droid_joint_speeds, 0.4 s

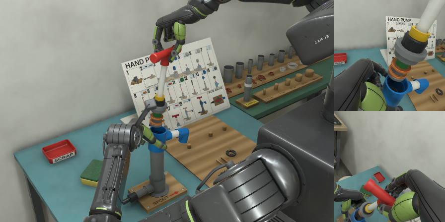R joints 128 22 -97 91 101 -62 53, 489 40 460, -1 20 -98, 91 41 7, 12, tips 23 31 124, 25 62 126, 5 55 123, -10 43 56, -22 42 50. L joints 38 43 -37 113 64 -57 55, 491 80 209, -8 -71 -70, -99 12 -1, 44, tips 16 -7 125, 15 -87 126, 7 -43 74, -10 -40 66, -21 -39 60. Torso joints 451. Base. Camera -280 652 902, 66 -53 -53, -63 -78 0

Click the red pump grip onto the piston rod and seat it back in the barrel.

[0.00, 0.00, 0.00, 0.00, 0.00, 0.00, 0.00, 1.00, 0.000, 0.000, 0.000, 0.000, 0.000, 0.000, 0.000, 0.000, 0.000, 0.000, 0.000, 0.000, 0.000, 0.000, 0.000, 0.00, 0.00, 0.00, 0.00, 0.00, 0.00, 0.00, 0.61, -0.002, -0.010, 0.000, 0.000, 0.011, 0.000, 0.000, 0.000, 0.000, 0.000, 0.000, 0.000, 0.000, 0.000, 0.000, 0.000, 0.000, 0.000, 0.000]
